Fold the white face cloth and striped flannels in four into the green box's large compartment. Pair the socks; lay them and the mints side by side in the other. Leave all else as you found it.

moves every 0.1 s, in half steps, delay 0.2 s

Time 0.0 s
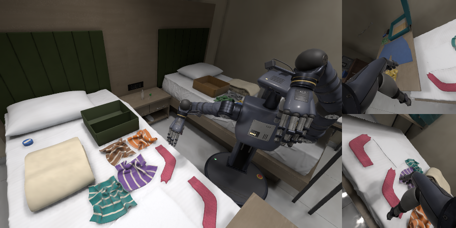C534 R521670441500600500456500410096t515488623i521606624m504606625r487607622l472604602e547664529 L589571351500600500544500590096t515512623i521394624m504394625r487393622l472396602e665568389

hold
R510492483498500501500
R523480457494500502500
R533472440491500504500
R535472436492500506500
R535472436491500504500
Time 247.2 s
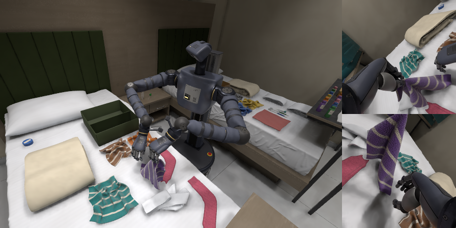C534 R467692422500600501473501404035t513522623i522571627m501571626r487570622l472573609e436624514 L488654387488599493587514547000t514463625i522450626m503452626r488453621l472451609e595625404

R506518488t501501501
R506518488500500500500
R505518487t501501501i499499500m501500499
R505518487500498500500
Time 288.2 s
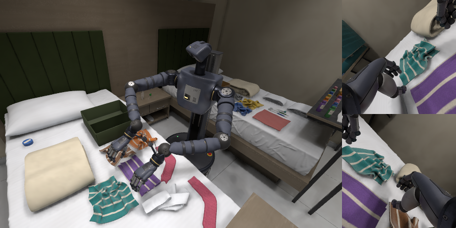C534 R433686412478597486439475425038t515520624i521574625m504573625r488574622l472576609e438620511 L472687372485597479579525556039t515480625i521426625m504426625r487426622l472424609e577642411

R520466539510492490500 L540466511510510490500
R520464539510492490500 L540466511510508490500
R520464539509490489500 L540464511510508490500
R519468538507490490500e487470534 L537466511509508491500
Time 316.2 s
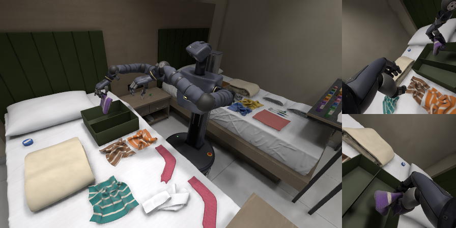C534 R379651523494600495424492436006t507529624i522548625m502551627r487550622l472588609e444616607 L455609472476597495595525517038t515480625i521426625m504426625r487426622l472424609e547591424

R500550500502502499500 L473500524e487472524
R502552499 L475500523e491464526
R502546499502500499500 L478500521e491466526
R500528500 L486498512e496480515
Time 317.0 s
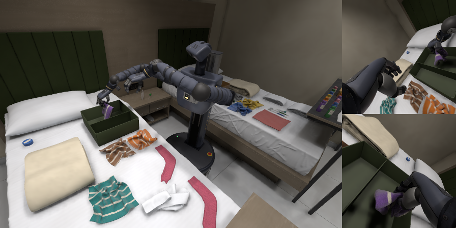C534 R379669523496600497424495435006t507529624i522548625m502551627r487550622l472588609e444616607 L446609480475597495595525517038t515480625i521426625m504426625r487426622l472424609e542582432

hold
hold
hold
hold
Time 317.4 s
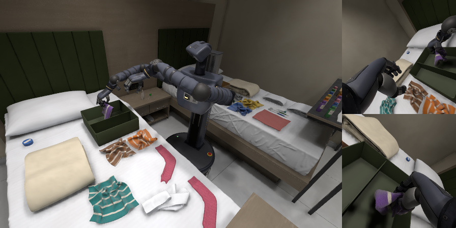C534 R379669523496600497424495435006t507529624i522548625m502551627r487550622l472588609e444616607 L446609480475597496595525517038t515480625i521426625m504426625r487426622l472424609e542582432

hold
hold
hold
hold
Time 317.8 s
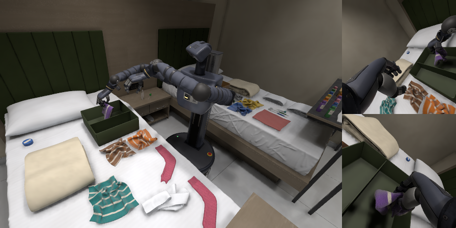C534 R379669523496600497424495435006t507529624i522548625m502551627r487550622l472588609e444616607 L446609479475597496595525517038t515480625i521426625m504426625r487426622l472424609e542582432

hold
hold
hold
hold
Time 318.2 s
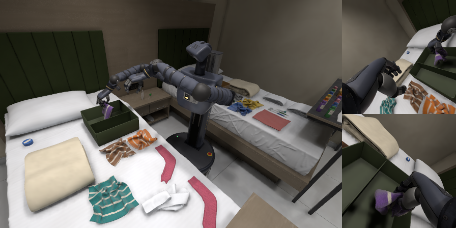C534 R379669523496600497424495435006t507529624i522548625m502551627r487550622l472588609e444616607 L446609479475597496595525517038t515480625i521426625m504426625r487426622l472424609e542582432

hold
hold
R501514502500500497500
R502530503502500496500
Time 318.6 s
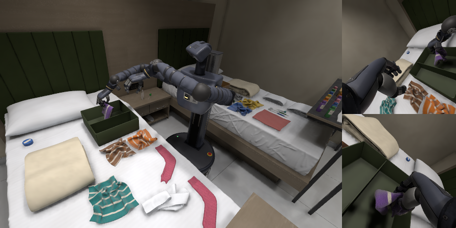C534 R379669523496600497424495435006t507529624i522548625m502551627r487550622l472588609e444616607 L446609479475597496595525517038t515480625i521426625m504426625r487426622l472424609e542582432

R502536506502502496500
R502534506502502496500
R503532505503500498500
R502532503503500498500
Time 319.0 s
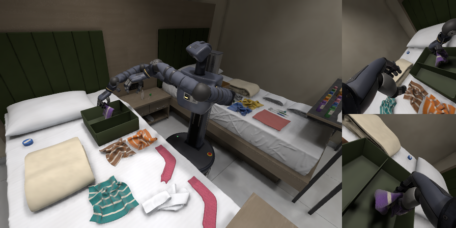C534 R379674524498600498424497436006t507529624i522548625m502551627r487550622l472588609e444616606 L446609479475597496595525517038t515480625i521426625m504426625r487426622l472424609e542582432

R497526500
R494520495
R491518491t513546478
R490518490
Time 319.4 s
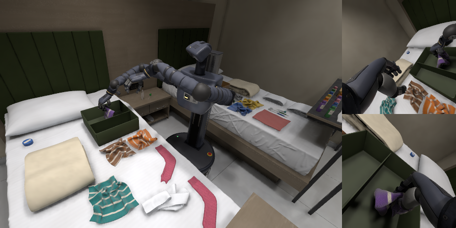C534 R380680524500600500424500435006t507529624i522547625m502551627r487550622l472588609e442616605 L446609479475597495595525517038t515480625i521426625m504426625r487426622l472424609e542582432

R490516493
R490516493
R488516489
R486514488
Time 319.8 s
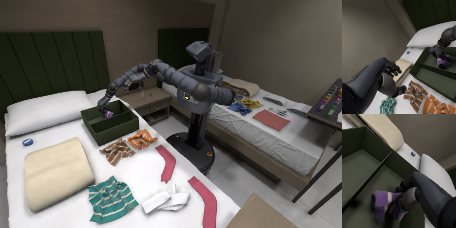C534 R377684522500600500424500436006t507529624i522547625m502551627r487550622l472588609e440615602 L446609479475597495595525517038t515480625i521426625m504426625r487426622l472424609e542582432

R485514486
R484516487
R484516487
R486514488
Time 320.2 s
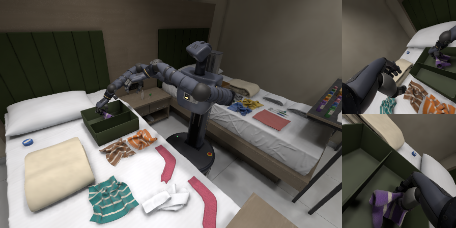C534 R374688520500600500424500435006t507529624i522547625m502551627r487550622l472588609e437614598 L446609479475597495595525517038t515480625i521426625m504426625r487426622l472424609e542582432

R485514486
R484514487
R484514487
R485514486
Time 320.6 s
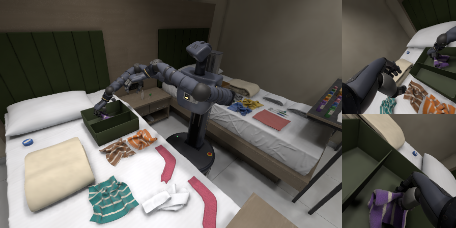C534 R371691517500600500424500435006t507529624i522547625m502551627r487550622l472588609e434614592 L446609479475597495595525517038t515480625i521426625m504426625r487426622l472424609e542582432

R486512488
R488512489
R488512489
R486510488
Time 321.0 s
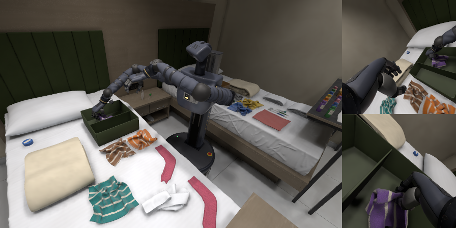C534 R368695514500600500424500435006t507529624i522547625m502551627r487550622l472588609e432614587 L446609479475597495595525517038t515480625i521426625m504426625r487426622l472424609e542582432

R488510489
R488510489
R486510490
R488510489
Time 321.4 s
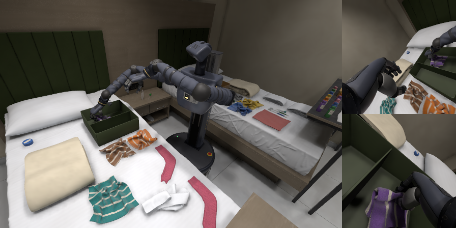C534 R365697512500600500424500435006t507529624i522547625m502551627r487550622l472588609e430614583 L446609479475597495595525517038t515480625i521426625m504426625r487426622l472424609e542582432

R493506493
hold
hold
hold
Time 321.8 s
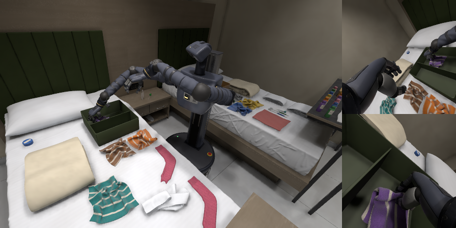C534 R362699509500600500424500435006t507529624i522547625m502551627r487550622l472588609e429615579 L446609479475597495595525517038t515480625i521426625m504426625r487426622l472424609e542582432

hold
Rt513545479i496478488r501494497
Rt511535487i498488494m502493495r500501499l500497501
Rt509514497i499508501m501507498r499509500l500492501
Rt508498500i500519501m501515499r500514500l502485500
Rt508494500i500519500m502514499r501515499l501489499
Rt505491500i500516498m502513498r500512499l500496499
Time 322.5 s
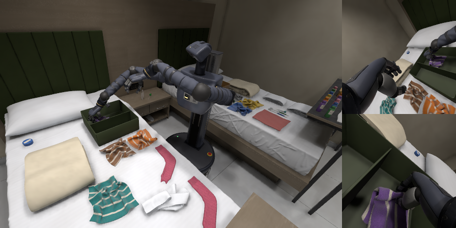C534 R362699510500600500424500435008t508530624i521551626m503554627r487554622l472585610e429615579 L446609479475597496595525517038t515480625i521426625m504426625r487426622l472424609e542582432

Ri500508499m501507499r501506499l499499500
Rt500499501i500501500m500502500r500503500l500498500
Rt499501500
R497498500498500504500i500497500
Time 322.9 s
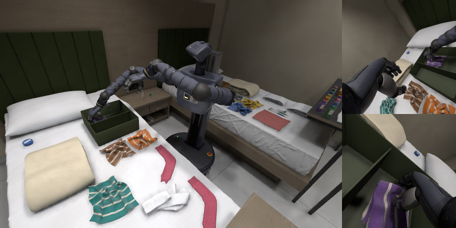C534 R362699510500600500423500436033t516523624i521572625m505571625r487569621l472575610e429615579 L446609479475597496595525517038t515480625i521426625m504426625r487426622l472424609e542582432

R495498496494500509500t499501500
R495498496491500511500
R495498496489500512500
R494498495491500511500
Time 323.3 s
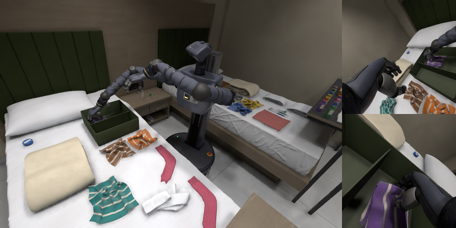C534 R362699509497600498423496436031t515524624i521570625m504570625r487570621l473572610e429615579 L446609479475597496595525517038t515480625i521426625m504426625r487426622l472424609e542582432

R494496495490500510500
R494496495490500510500
R495498496491500511500
R497498495491500511500
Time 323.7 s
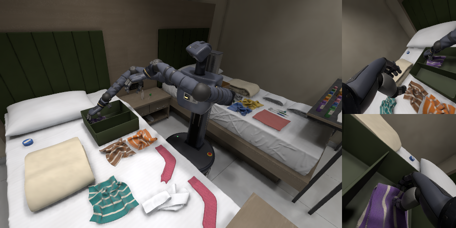C534 R360699508489599491424486436031t515524625i521569625m504570625r487570621l473572610e429616581 L446609479475597496595525517038t515480625i521426625m504426625r487426622l472424609e542582432

R495496493491500511500
R497494495491500509500
R497490500495500506500
R498486501498500504500
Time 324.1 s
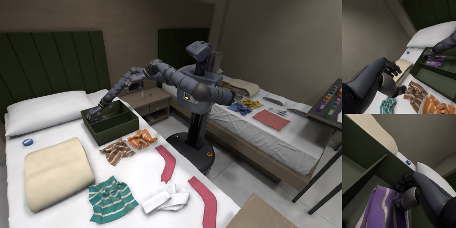C534 R359698506480597483426474438031t515524625i521569625m504570625r487570621l473572610e430619583 L446609479475597496595525517038t515480625i521426625m504426625r487426622l472424609e542582432

R499486498498500504500
R500488497
R500490500497500502500
R497488500495500503500
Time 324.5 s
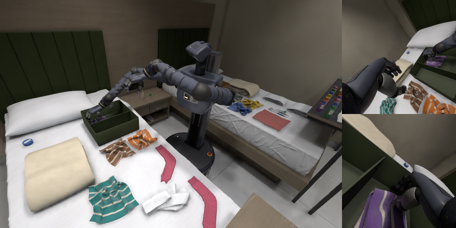C534 R358695506477595481427470439031t515524625i521569625m504570625r487570621l473572610e431620585 L446609479475597496595525517038t515480625i521426625m504426625r487426622l472424609e542582432

R499486498498500504500
R500478497
R502470499502500499500
R502466499
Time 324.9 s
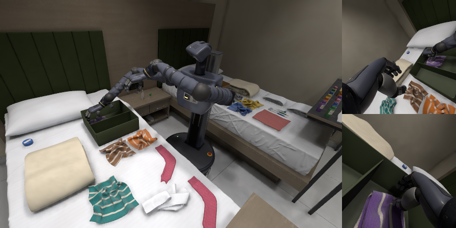C534 R358693506474594478428467439031t515524625i521569625m504570625r487570621l473572610e432620587 L446609480475597495595525517038t515480625i521426625m504426625r487426622l472424609e542582432

R502464499500500497500
R502464499502500496500
R502464499
R509460499505500494500
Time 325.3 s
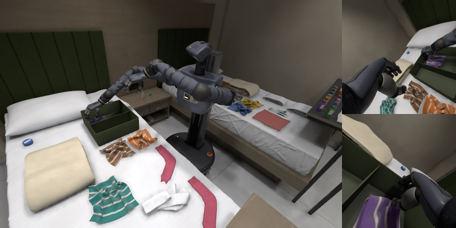C534 R358687505475595479428467439031t515524625i521569625m504570625r487570621l473572610e432617588 L446609479475597496595525517038t515480625i521426625m504426625r487426622l472424609e542582432

R519456499509500491500
R524452500509498489500
R524452500509500489500
R523454498511500488500
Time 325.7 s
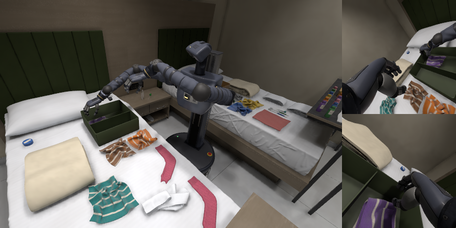C534 R360677505480596483426473438031t515524625i521569625m504570625r487570621l473572610e433615591 L446609479475597496595525517038t515480625i521426625m504426625r487426622l472424609e542582432

R523454498511500488500
R524454500509500489500
R523456501509500489500
R514472502
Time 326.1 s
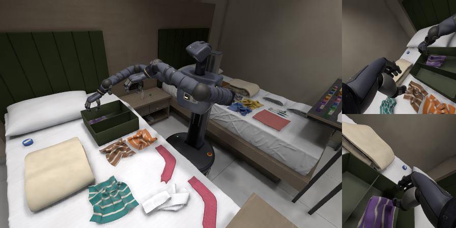C534 R365669506487599489425484436030t515524625i521569625m504570625r487570621l473572610e434613592 L446609479475597496595525517038t515480625i521426625m504426625r487426622l472424609e542582432

R504490499
hold
hold
R513490498500496500500t500499500i500501500 L502532482500494497500t500497500i500503500m500503500r500503500l500503500e507500493
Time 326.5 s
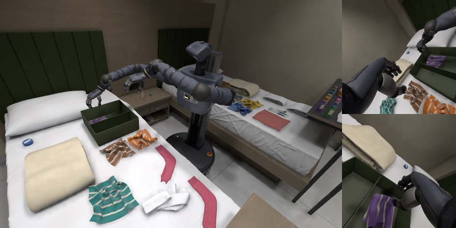C534 R369661506494600494424491436030t515524625i521569625m504570625r487570621l473572610e434612592 L446609479475597496595525517038t515480625i521426625m504426625r487426622l472424609e542582432

R527480493500494500500 L505564465501488494500t500491498i500504499m500502499e508512484
R533476491500494500500 L504576458503488493500t500497500i500503500m500503500e507528478
R533476491500494500500 L503576459503488493500t501490498i500505499m500503499e503534480
R530476491500494500500 L503576459503488493500t500503501i500500501m500501501e505534482
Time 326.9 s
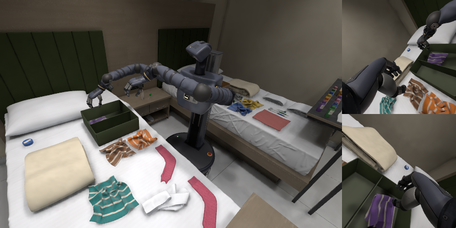C534 R372659505494600494425491434031t515524625i521570625m504570625r487570621l473572610e435612593 L447616476477597495595523521033t515477624i521429625m504428625r487428622l472427609e543583431

R531478492500494500500 L504576460503488493500e503534483
R533478491500494500500 L506576459503488493500
R533476491502494499500 L506576459501488492500t500502500
R531476492502494499500 L504576458501488492500
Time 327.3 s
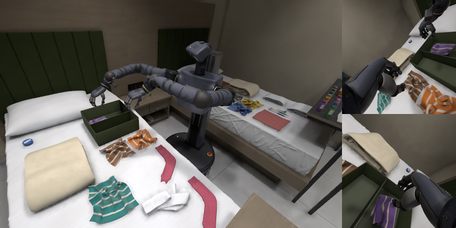C534 R378654503494600494428491431032t515523625i521570625m504570625r487570621l473572610e436612595 L448633467483598495594518530029t515475624i521430625m504430626r487429622l472427609e544591427

R531476492500494500500 L503574459503488493500
R533476491499494498500 L504574458503488493500e501532492
R533478491499494498500 L504574460503488493500
R532488490500494500500 L500568468501488494500
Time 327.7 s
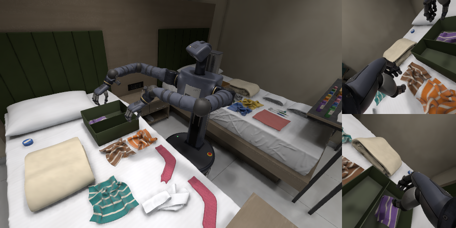C534 R385649502494600494431491428032t515523625i521570625m504570625r487570621l473572610e436611596 L449649458489599496592512539032t515476624i521430626m504430626r487429622l472427609e544600423

R534496489500492500500 L495564476502488496500
R535500487500492500500 L496562481502490496500
R535500487500494500500 L495562482502490496500e492530506
R535498487500494500500 L493560480502490496500e489528508
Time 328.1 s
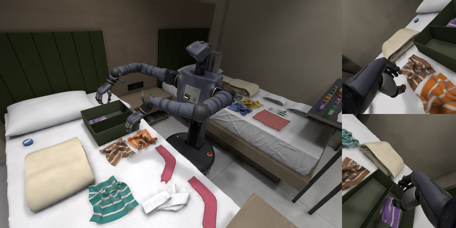C534 R393646499494600493435491424032t515523625i521570625m504570625r487570621l473572610e437611597 L449665451494600497588507547032t515477624i521430626m504430626r487429622l472427609e543607423

R534498489500494500500 L495560482502490496500
R534500489500494500500 L496562481500490497500e493554507
R535502487502494499500e498496497 L495562482500490497500e497574507
R536500485502492499500 L493560480502490496500e504580512
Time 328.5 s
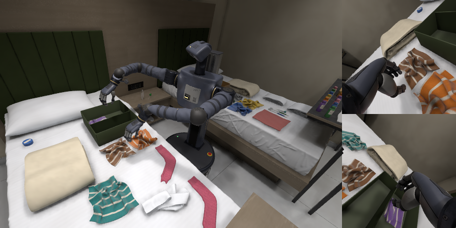C534 R400646497494600493439491421032t515523625i521570625m504570625r487570621l473572610e437611597 L448678447497600498584503553032t515477624i521430626m504430626r487429622l472427609e541614424

R532496487 L495556482503490498500e502572516
R523502494499496498500 L499538488502494499500e503548510
Le500514503
hold
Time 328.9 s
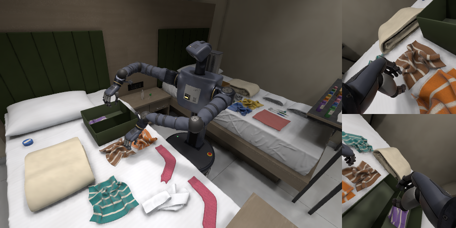C534 R408646494495600493442492419032t515523625i521570625m504570625r487570621l473572610e436610596 L447691443500600500580500560032t515477624i521430626m504430626r487429622l472427609e541630427

hold
hold
hold
L499514498500496500500e499520508
